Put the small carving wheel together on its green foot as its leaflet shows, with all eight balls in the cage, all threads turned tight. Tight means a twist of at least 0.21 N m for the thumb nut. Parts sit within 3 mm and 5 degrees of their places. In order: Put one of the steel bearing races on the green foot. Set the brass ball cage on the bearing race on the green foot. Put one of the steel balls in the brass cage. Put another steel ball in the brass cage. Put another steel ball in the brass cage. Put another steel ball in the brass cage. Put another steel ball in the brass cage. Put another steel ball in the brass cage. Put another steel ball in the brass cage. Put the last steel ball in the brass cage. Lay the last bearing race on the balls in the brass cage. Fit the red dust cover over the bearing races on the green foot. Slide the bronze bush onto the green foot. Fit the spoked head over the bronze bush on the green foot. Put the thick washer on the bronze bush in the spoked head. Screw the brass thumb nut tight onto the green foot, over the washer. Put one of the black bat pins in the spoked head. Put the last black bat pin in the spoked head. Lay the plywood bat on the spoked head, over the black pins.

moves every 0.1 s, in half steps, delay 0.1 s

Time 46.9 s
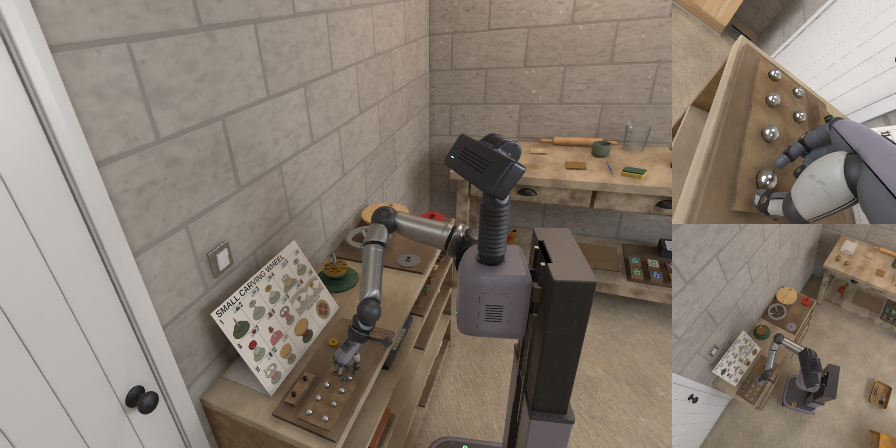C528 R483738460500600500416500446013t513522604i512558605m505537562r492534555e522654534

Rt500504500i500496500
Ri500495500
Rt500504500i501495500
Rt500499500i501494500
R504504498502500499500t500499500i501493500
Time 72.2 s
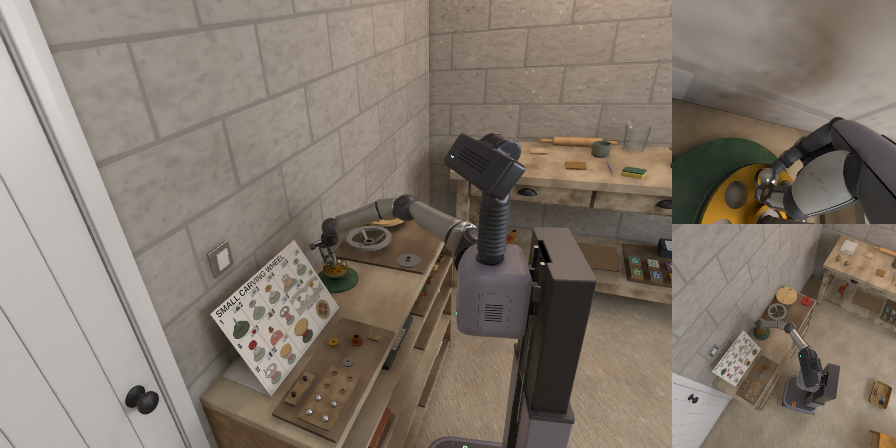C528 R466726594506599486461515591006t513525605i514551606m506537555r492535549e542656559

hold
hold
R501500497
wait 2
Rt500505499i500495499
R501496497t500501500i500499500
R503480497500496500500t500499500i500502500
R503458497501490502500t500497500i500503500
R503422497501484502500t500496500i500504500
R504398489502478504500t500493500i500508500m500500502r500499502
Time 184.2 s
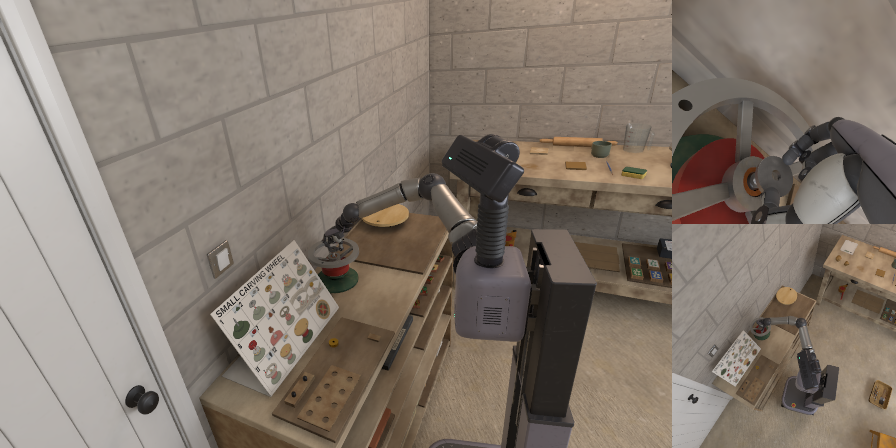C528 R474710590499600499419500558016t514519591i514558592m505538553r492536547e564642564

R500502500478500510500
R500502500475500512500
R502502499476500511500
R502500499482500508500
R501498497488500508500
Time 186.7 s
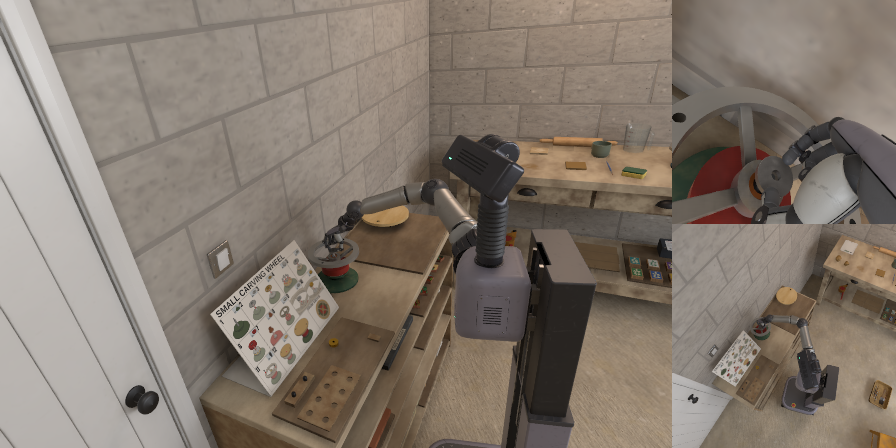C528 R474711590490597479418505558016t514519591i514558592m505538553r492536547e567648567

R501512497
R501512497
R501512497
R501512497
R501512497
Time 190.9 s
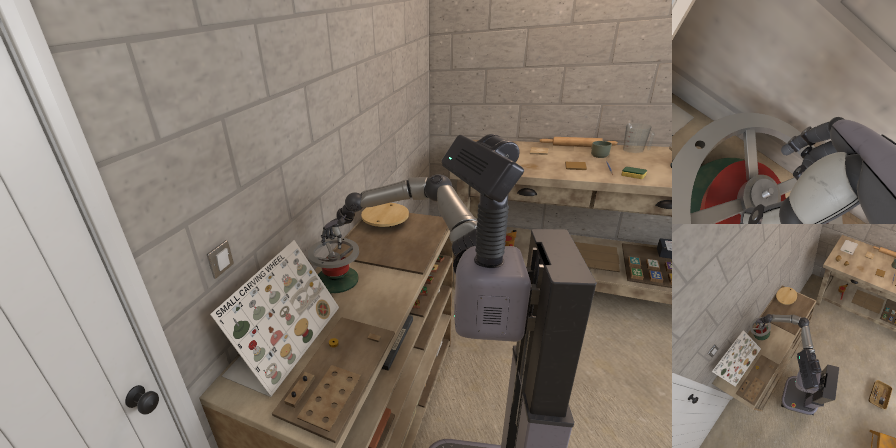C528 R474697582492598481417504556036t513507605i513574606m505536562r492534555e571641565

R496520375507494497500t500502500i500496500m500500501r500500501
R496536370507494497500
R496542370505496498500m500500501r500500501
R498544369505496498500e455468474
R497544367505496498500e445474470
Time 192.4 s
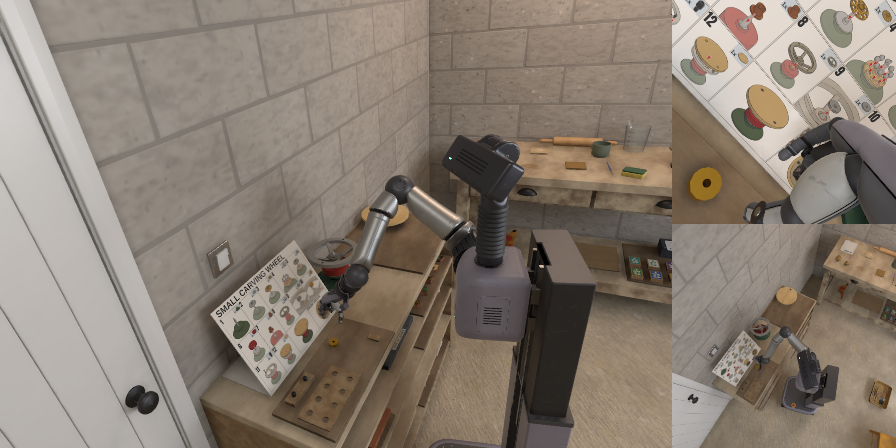C528 R472723503499600497412500548031t513509605i513570606m505536563r492534556e532631536

R501570478
R501542493
R503518497501498502500
Re501506506
R502498499
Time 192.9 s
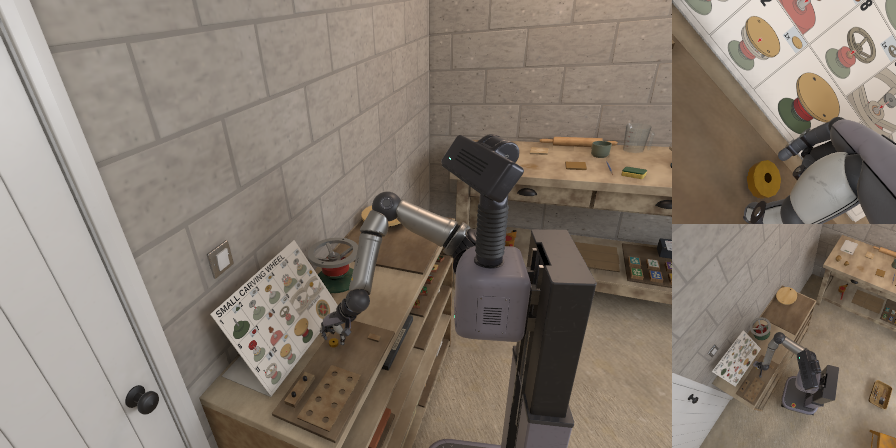C528 R472736497500600500411500546031t513509605i513570606m505536563r492534556e524639530

R502498499500500500500
R500500500t500504500i500497500
R500508500i500496500
R498514501t500504500i500496500
R501512502t500504500i500495500
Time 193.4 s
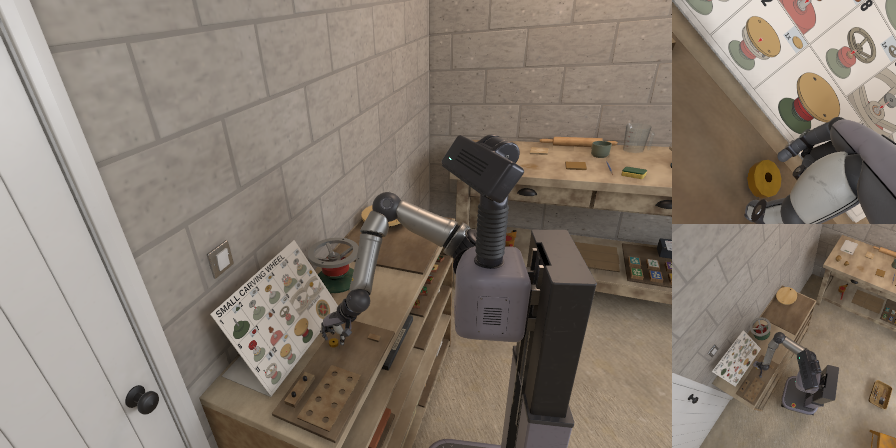C528 R472737497500600500411500546028t513511605i513567606m505536563r492534556e524640530

R500506500t500504500i500494500
Rt500504500i500494500
Rt500505500i500494500
Rt500505500i500494500
Rt500505500i500493500
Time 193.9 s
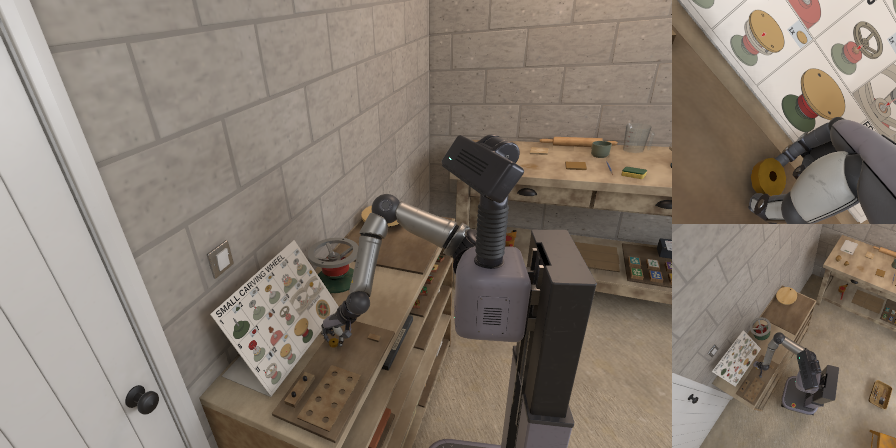C528 R472739497500600500411500546018t513517605i513559606m505536563r492534556e523641530

Rt500504499i501494499m500500499r500500499
Rt500511497i501489496m500500498r500500498
Rt501517495i502483494m500500497r500500497
Rt501519495i502483494m500500497
Rm500500497r500500498
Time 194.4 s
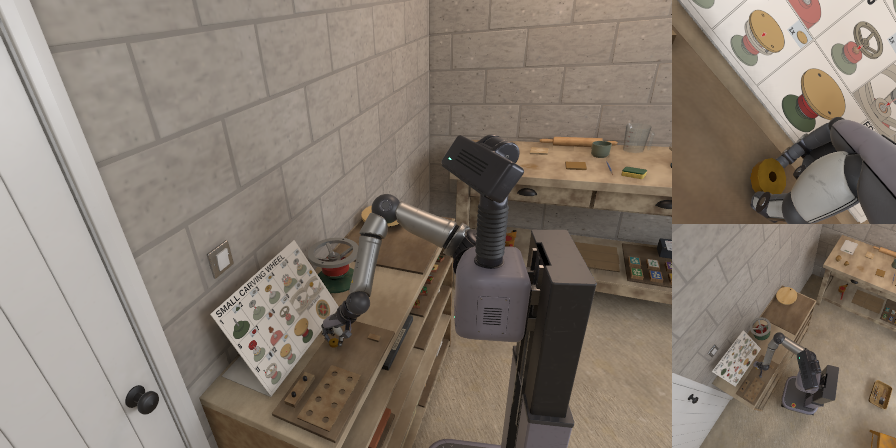C528 R472739497500600500411500546015t513518604i512556605m505537561r492534554e523641530

Ri503483495m500500497r500500498
Rt501513497i502488497r500500498
R502494499t500508498i501492498m500500497r500500498
R502480499r500500498
R501460502m500500498r500500498
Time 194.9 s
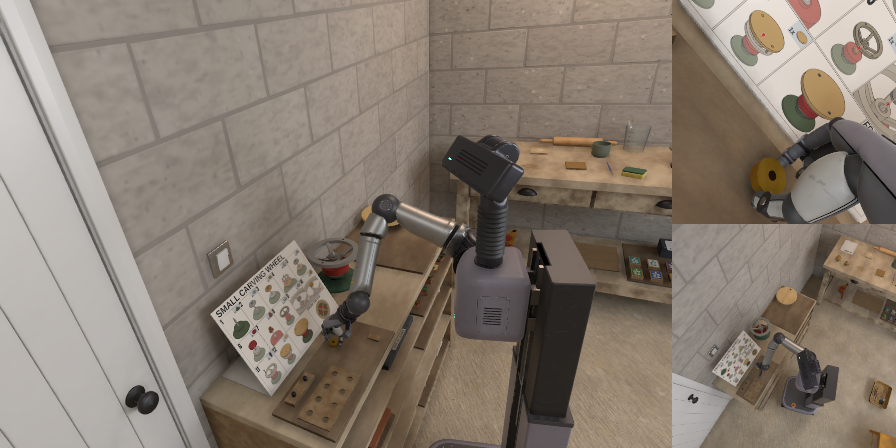C528 R472738497500600500411500546015t513518604i512557605m505537556r492534551e523641530

R502434514m500501498r500501498
R502414534
R505412568t501511498i501490498r500501499
R506424596t502513498i502489497m500500499r500501499e579464567
R507438616t501514497i502487496
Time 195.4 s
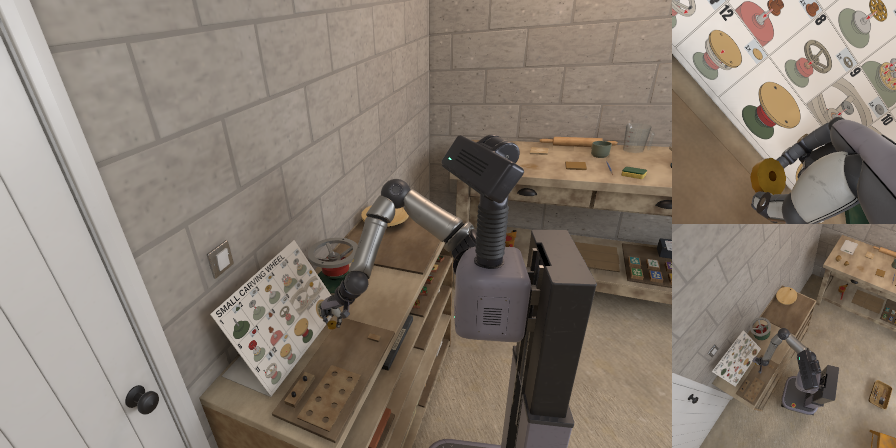C528 R472723505500600500411500546016t512519604i512557605m505538554r492535548e531632535

R506448625t501515497i502485496r500501499
R507450626t501517496i503484495
R507452626t501518496i503483495
R506452625
R507452626t501517495e573512544
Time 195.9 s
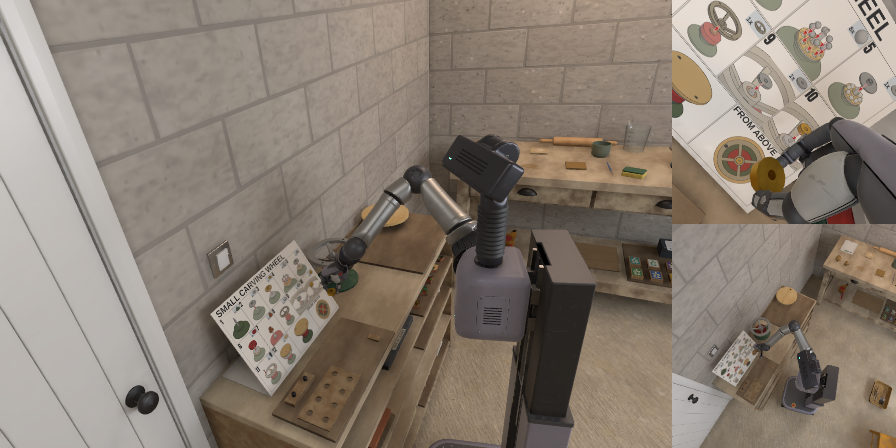C528 R473712533500600500411500546014t513520605i513556605m505537553r492536547e550628550

R505452627e567518540
R505452627e560524536
R505452627502498499500e551524530
R506452625e541528527
R507452626
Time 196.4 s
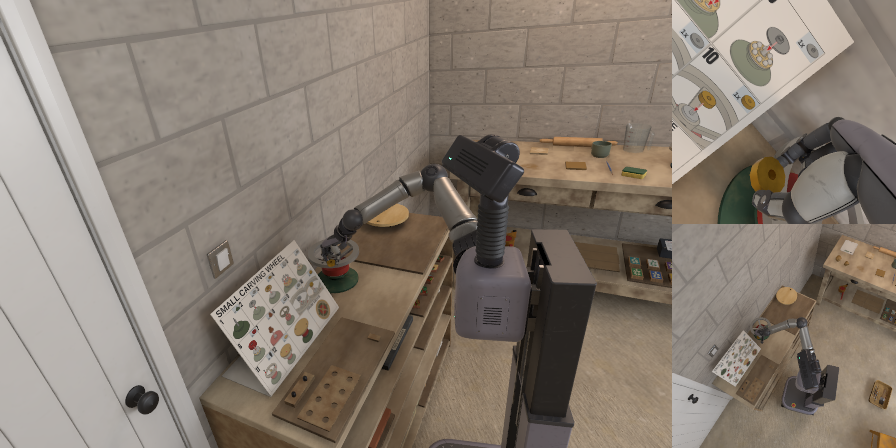C528 R473701562500600500411500546014t513520604i513557605m505537553r492536547e564632559

R506460625
R506490614
R505524597
R502550563
R502554532
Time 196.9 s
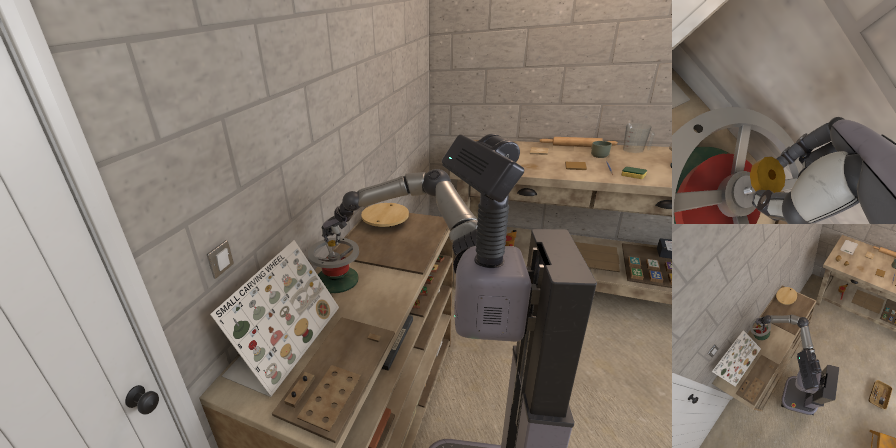C528 R474699588500600500411500545014t513520604i513557605m505537553r492536547e568638564

R501538508
hold
R500502496501500502500
hold
hold
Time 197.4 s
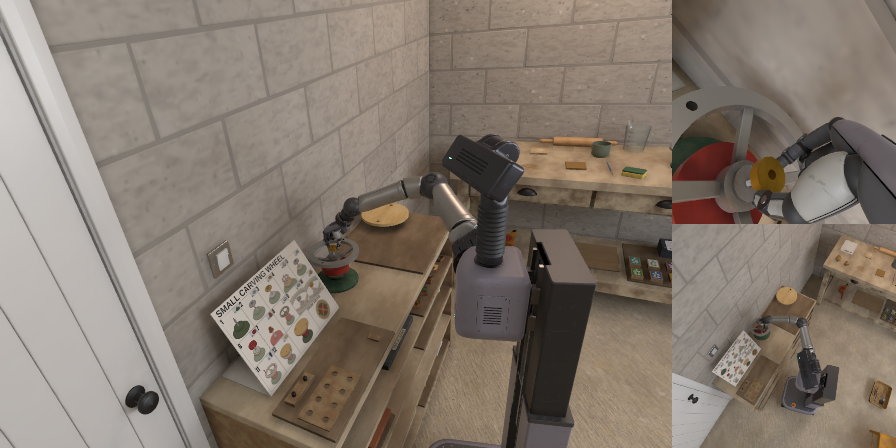C528 R474706590500600500411500545014t513520604i513557605m505537553r492536547e566641564

R501498497
R502502499497500503500
R503506501494500507500
R503508501494500507500
R503506501
R501506497
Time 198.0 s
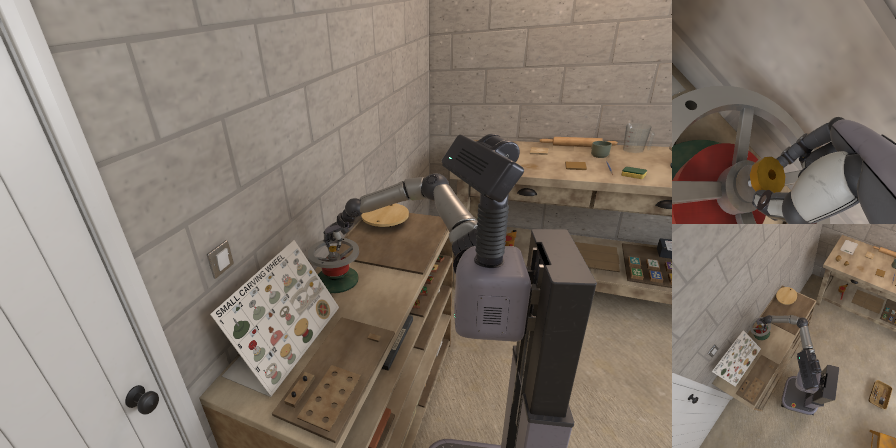C528 R474707590496600497411498545014t513520604i513557605m505537553r492536547e567643565

R501508497
R501512497
R501512497e500512504
R501512497
R501506497t502516496
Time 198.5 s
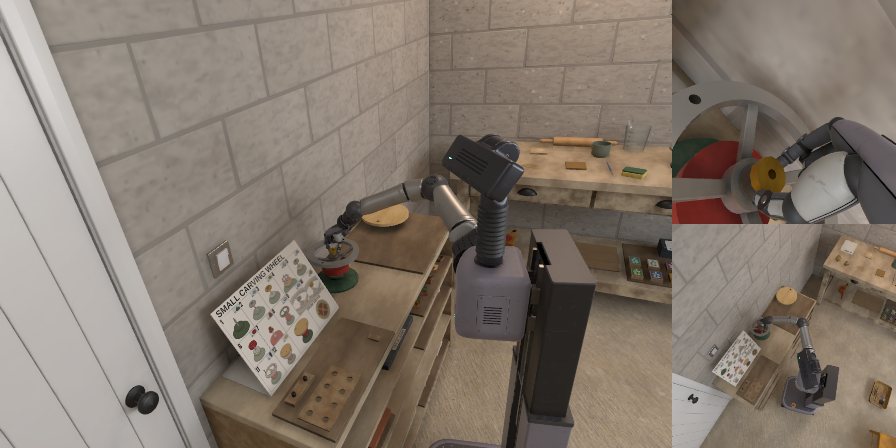C528 R474710591496600497411498545014t513520604i513557606m505537553r492536547e567644566

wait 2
Rt501512497i502488497m500500501r500500501
Rt500498500i500502500m500500502
Rt499495500i501505500r500499502
Rt494497500i505503500m500500502r500499502
Rt488501500i511498500m500500502
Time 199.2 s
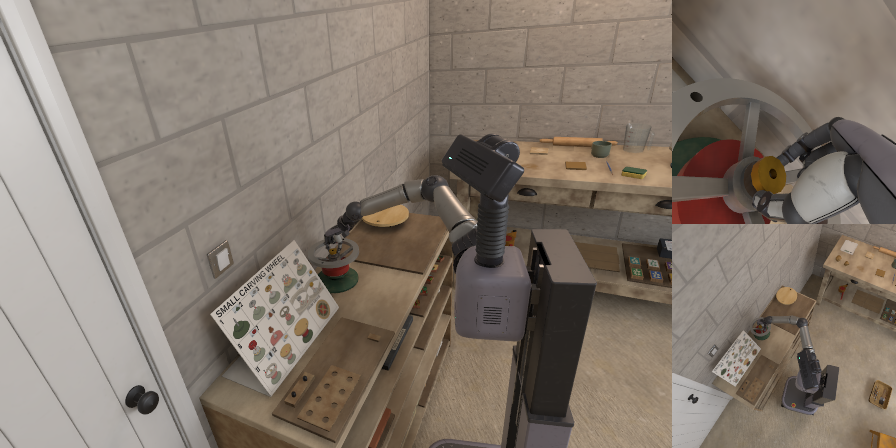C528 R474710590496600497411498545017t512518604i513560606m505537555r492536548e567645566

Rt485506500i514494500r500500502
Rt489508500i510492500m500500502
Rt498510500i503490499
Rt508514499i495486497
Rt513517498i490481494r500500501
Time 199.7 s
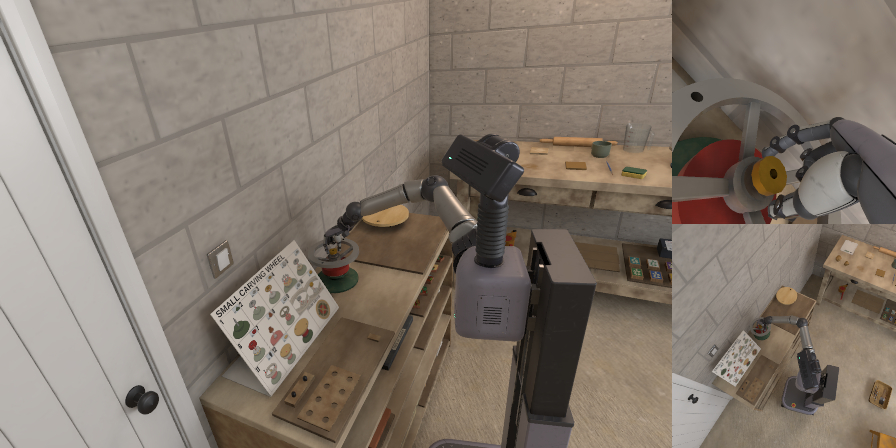C528 R474710591496600497411498545007t498526604i529554606m505537558r492535551e567645566

Rt515510499i491484495
Rt514509499i491484495m500500501
Rt514509498i490484494
Rt513510497i490483493
Rt514512495
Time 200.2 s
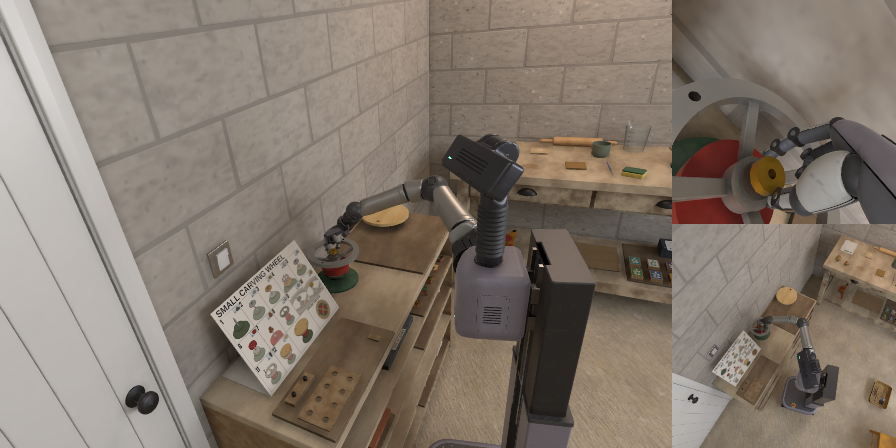C528 R474710591496600497411498545008t503526605i524555607m505537558r492535552e567645566

Rt513514495i494482493
Rt513516494
Ri496481493
hold
Rt503498500i498500500
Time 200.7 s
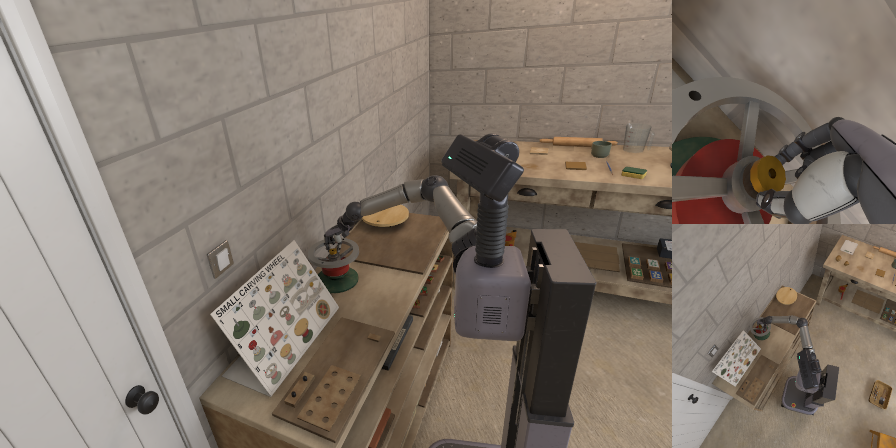C528 R474710591496600497411498545013t512522605i513557606m505537559r492535552e567645566

Rt502496500i500503500
Rt501495500i500504500
Rt497496499i503503499
Rt489499500i509500500
Rt484504500i514495500
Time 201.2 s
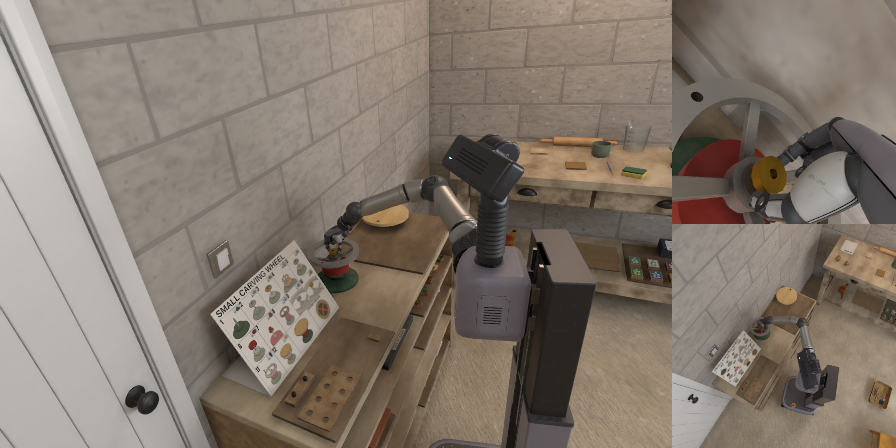C528 R474710590496600497411498545020t512516604i514562606m505537559r492535552e567645566

Rt485508500i514492500
Rt493510500i507491500
Rt504513500i498487498
Rt512517498i490482495
Rt513516497i489481493
